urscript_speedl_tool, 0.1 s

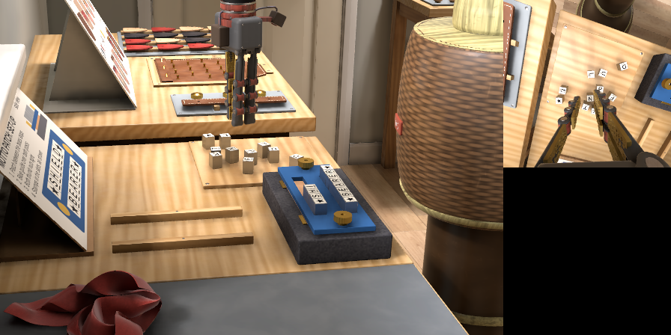R -19 461 1482, 1 100 -1, 50 -1 -86, 28. Camera 555, 1 36 93, 100 -1 0

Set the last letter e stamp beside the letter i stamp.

speedl(in_tool([0.007, -0.210, 0.039, 0.00, -0.01, 0.80]), a=5)
rq_move(200)
